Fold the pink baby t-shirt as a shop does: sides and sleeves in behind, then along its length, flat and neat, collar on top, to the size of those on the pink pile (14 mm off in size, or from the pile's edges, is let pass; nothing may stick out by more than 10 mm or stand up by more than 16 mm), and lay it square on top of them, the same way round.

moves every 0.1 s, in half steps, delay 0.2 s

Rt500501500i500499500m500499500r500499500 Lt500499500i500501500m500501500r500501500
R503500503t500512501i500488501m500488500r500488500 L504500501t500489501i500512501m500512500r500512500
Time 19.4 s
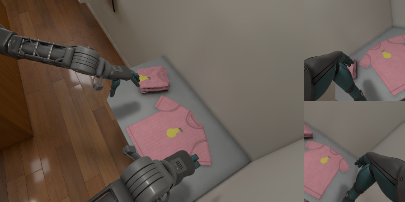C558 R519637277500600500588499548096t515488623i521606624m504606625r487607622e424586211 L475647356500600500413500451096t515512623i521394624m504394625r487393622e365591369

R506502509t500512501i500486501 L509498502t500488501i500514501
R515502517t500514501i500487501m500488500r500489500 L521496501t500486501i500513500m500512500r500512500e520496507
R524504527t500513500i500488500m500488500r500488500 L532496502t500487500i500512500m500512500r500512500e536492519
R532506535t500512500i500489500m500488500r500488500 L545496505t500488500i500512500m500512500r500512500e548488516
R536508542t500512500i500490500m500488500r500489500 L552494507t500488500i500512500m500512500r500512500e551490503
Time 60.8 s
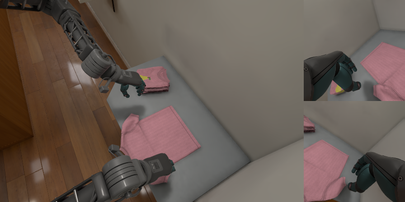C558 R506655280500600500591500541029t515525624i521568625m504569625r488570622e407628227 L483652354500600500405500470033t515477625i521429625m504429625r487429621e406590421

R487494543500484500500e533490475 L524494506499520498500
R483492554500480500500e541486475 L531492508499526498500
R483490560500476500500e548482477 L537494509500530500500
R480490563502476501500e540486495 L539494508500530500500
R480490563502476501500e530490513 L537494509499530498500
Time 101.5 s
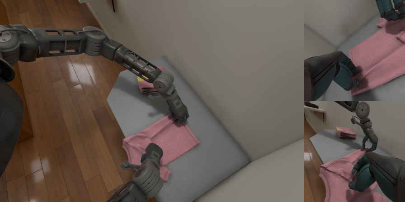C558 R497688300474595515552500585024t515527624i521566625m504567625r487567621e429664218 L534697348509599508434500575021t515471624i521434626m504435625r488434621e439627405

R503488495494528491500 L509502485495500505500
R503490495494528491500 L510502485497498505500
R503492495492528494500 L512502482497498505500
R505494495493528496500 L511500480497498505500
R507496494495528495500 L513500480497496503500
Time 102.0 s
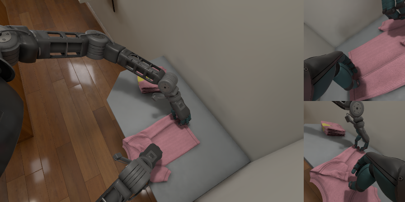C558 R498685299487598514572500569024t515527624i521566625m504567625r487567621e424666218 L536697345502600502434500575022t515472624i521434626m504435625r488434621e442628401

R507498494495526495500 L513500480497496503500
R506500492495526497500e497502503 L513500478
R506500492496528499500e506496492 L514496476500496500500
R510500489495528497500e505498497 L516492473500494500500
R510500489495528497500e500502506 L516488473500494500500e516490483
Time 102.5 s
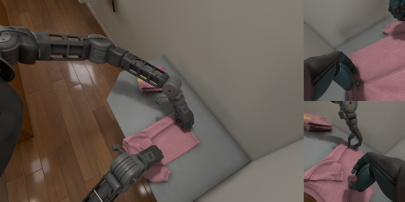C558 R500684297494599511587500549024t515527624i521566625m504567625r487567621e421667220 L539698339499600500432500574022t515472624i521434626m504435625r488434621e446629395

R508502490496528499500e505498503 L516486473500494500500e516488483
R510500489496530499500e514494496 L518480473500494500500
R510500485496530499500e511496501 L518480468500492500500
R510500485496528499500e505500511 L518480468500492500500
R509500487496528499500e510496508 L516482469500492500500
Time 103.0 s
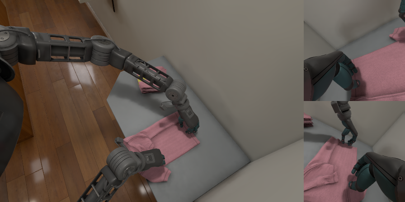C558 R502685294498600508597500524024t515527624i521566625m504567625r487567621e423667219 L543694332499600500428500570022t515472624i521434626m504435625r488434621e450627390

R511500487496530499500e521492501 L515486471500492500500
R514500484496530499500e519492503 L517488471499494498500
R514500482494528500500e521490503 L517490471500494500500
R512500484496528501500e525488502 L515492471500494500500
R512500482496528501500e520492505 L514494476500494500500
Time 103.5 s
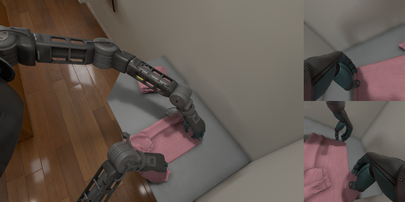C558 R505685290500600505600500499024t515527624i521566625m504567625r487567621e426665220 L548690325499600500424499565022t515472624i521434626m504435625r488434621e454625384

R510500485496524501500 L513494478500494500500
R510498489496520501500 L509496481
R508500490498518501500 L508498483500496500500
R508500490498514501500 L507498488
R504500493498510501500 L505498488500498500500
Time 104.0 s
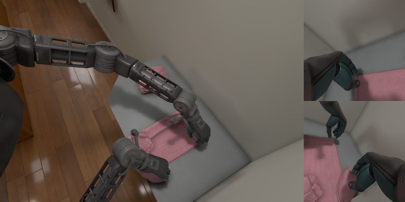C558 R509684286500600501597500474024t515527624i521566625m504567625r487567621e430664223 L552688318499600499421499561022t515472624i521434626m504435625r488434621e457623378

R505500495498508501500 L504500493500498500500
R503500495500506500500 L503500495
R501500498
hold
hold
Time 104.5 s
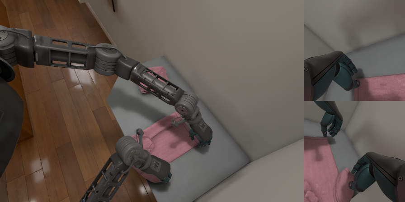C558 R510684284500600500593500464024t515527624i521566625m504567625r487567621e431664225 L553688315499600499419499559022t515472624i521434626m504435625r488434621e458623375

R503502495498504501500 L502502499
R506502490498510501500 L502506499500502500500
R512504482500518500500 L503512497500504500500
R516508475500526500500 L503518497500506500500
R516514473500528500500 L504522499
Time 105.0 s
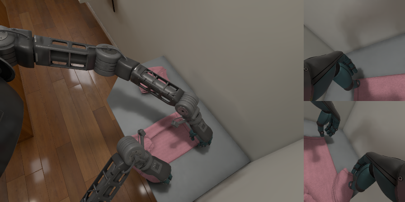C558 R511685282500600500592500460024t515527624i521566625m504567625r487567621e431664225 L553689315499600499420499560022t515472624i521434626m504435625r488434621e458623374

R515518477500524500500 L503524497500504500500
R509522481500518500500 L504522499
R509522485500514500500 L501522498
R506524490500510500500 L499520498502500499500
R505528495501506502500 L500520500502500501500
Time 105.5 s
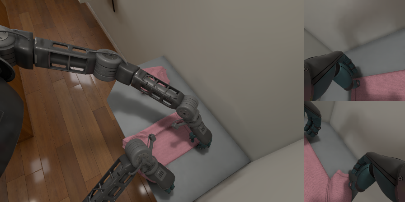C558 R514689276499600500581500442024t515527624i521566625m504567625r487567621e431664228 L554694314499600499422499563022t515472624i521434626m504435625r488434621e458625369

R503528497503504503500 L500516500
R501526498503504503500 L500514500501500502500
R501522498503502503500 L500510500502500501500
R502518499 L500508500502500501500
R502512499502500501500 L502506499
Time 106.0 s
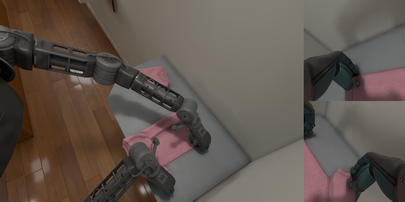C558 R515696275497600502578503437024t515527624i521566625m504567625r487567621e430664229 L554699314498600501422498563022t515472624i521434626m504435625r488434621e458627366

R500508500 L502504499501500502500
hold
R500502500 Li500499500
L499504502
hold
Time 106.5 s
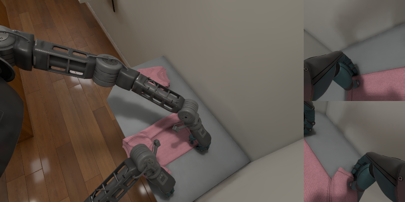C558 R516699275496600503578505437024t515527624i521566625m504567625r487567621e430664229 L554699314497600501422496563022t515472624i521435625m504435625r488434621e459626363

Rt500505500i500496500m500495500r500495500 Lt500496500i500504500m500505500r500504500
hold
Ri500496500m500495500r500495500 L497504503t500496500i500505500m500505500r500504500
Rt500504500i500496500m500494500r500495500 Lt500496500i500505500m500505500r500504500
R498502501t500504500i500496500r500495500 L495504503t500496500i500505500m500505500r500504500
Rt500504500i500496500m500494500r500495500 Lt500496500i500506500m500505500r500504500
Rt500505500i500496500m500494500r500495500 L495504503t500495500i500506500m500505500r500504500
